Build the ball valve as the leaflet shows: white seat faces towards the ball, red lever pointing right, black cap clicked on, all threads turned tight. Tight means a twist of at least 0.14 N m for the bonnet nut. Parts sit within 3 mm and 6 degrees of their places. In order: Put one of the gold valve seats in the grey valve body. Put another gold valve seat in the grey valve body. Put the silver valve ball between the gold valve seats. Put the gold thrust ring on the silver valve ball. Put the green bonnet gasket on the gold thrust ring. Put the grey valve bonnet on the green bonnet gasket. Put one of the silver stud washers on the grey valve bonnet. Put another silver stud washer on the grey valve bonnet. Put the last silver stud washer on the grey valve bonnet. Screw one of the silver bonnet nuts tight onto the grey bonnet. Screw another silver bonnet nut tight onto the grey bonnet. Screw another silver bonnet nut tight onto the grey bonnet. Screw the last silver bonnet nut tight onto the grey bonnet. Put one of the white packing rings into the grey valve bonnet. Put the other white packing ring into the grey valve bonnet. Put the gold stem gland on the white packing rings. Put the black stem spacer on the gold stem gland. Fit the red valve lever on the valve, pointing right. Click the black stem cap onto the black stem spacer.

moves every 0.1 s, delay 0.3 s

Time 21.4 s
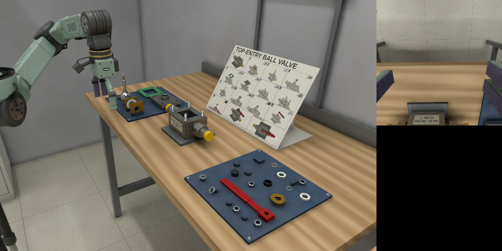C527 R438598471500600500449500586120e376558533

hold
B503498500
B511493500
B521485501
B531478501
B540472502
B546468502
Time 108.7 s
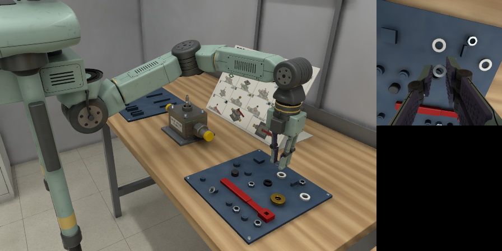C527 R565619424501600500569499427020e502565489

R470487543e465497534
R470488542e465499531
R470489542e463499529
R469490544
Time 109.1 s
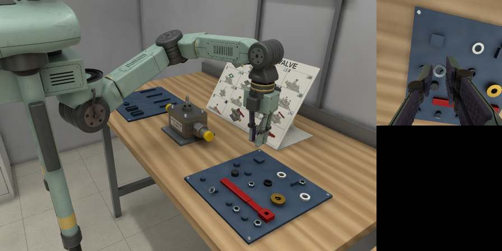C527 R552612442501600500569499427020e488561506

R470491543
R470491544
R470492543
R470494542
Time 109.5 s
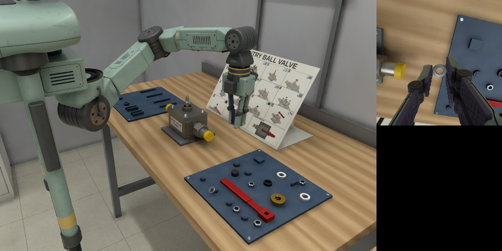C527 R539607460501600500568499427020e471560519

R471497541e460510515
R473500538e463512513
R481505528e473510509
R488508517e484507505
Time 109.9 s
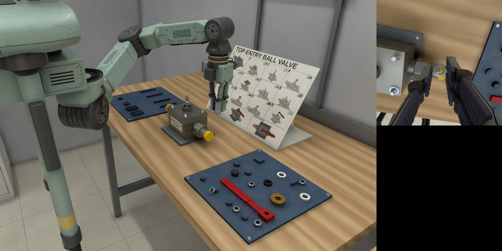C527 R525603479501600499568499427020e451562528

R495510508e493506503
R499509503e499504501
R500506500e501502500
Re501501500
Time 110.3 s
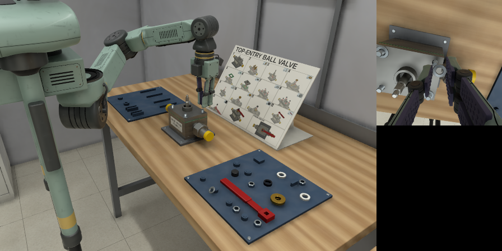C527 R516605492501600499569499427020e439566532

hold
hold
R501502501
R501503501
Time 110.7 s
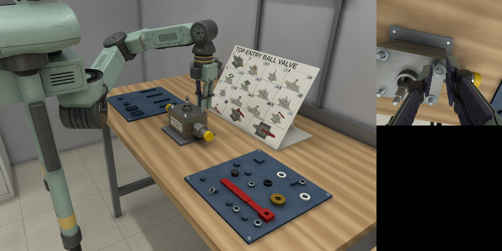C527 R516608492500600500569500427020e438568533

R500505500
R500506500
R500506500
R500506500
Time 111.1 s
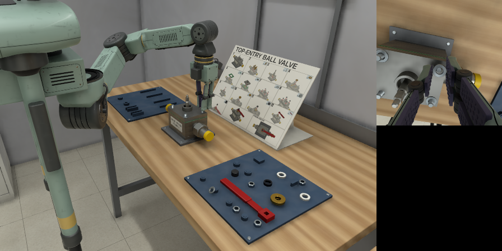C527 R516608492500600500569500427020e438568533

R500505500
R500504500
hold
hold
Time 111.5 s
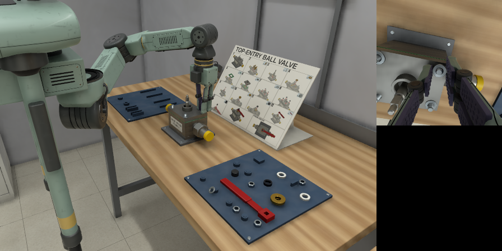C527 R516611492500600500569500427020e438569533

hold
R501500500500500500505
hold
R500500500
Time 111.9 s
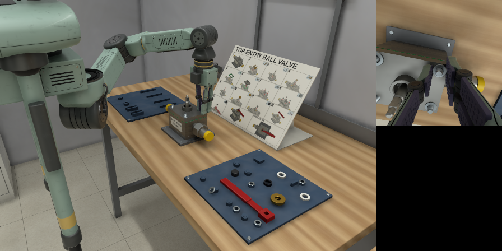C527 R516612492500600500569500427020e438570534

hold
hold
hold
R500493500
R500486498500500500504
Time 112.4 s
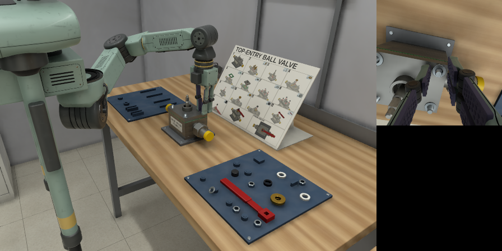C527 R516612492500600500569500427025e438570534

R500484490501502500500
R501487480500504500500
R501492463500506500500
R501497449500508500500
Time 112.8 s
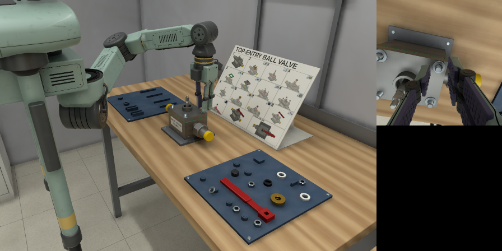C527 R516608492500600500568500427028e438568533

R501501440500510500500
R501503438500510500500e540492485
R502506440499509500500
R502508439499509500500
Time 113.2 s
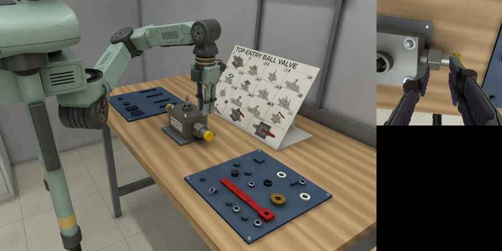C527 R517605474500600500560500420029e446563530

R501510439499509500500
R501511439499509500500e546497471
R501513439499509500500e553512468
R502515441499509500500e551514465
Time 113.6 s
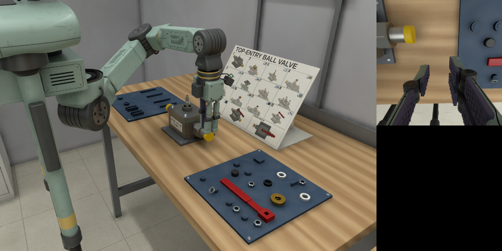C527 R517608447500600501548501412029e464559522

R502520444499509500500e543508463
R501522453499508500500e532504466
R501522468499506499500e522508477
R501521484499503499500
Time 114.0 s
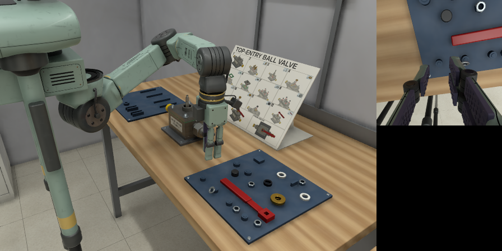C527 R518614421500600501536501407029e486561507

R501518494
R500515499500501500500
R500508500
hold
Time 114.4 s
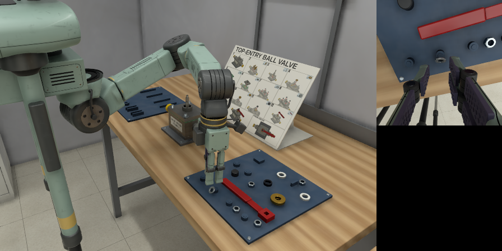C527 R518623409500600500529500404029e497563496

hold
hold
hold
R501505501
R502510501500501500500
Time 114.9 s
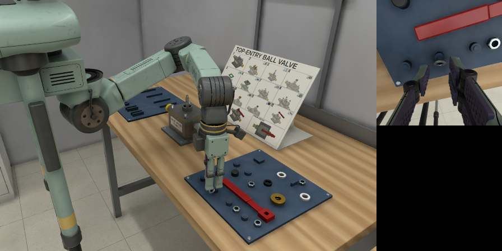C527 R518626409500600500528500404029e497565496

R501513501
R500514500
R500511500
R500507500
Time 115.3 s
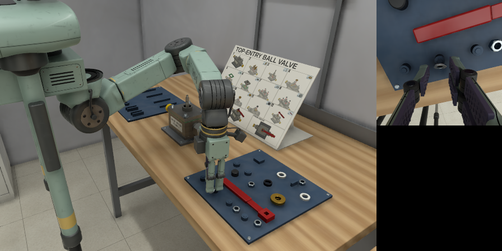C527 R519629409500600500527500404029e498566497

R500504500
hold
hold
R500500500500500500489
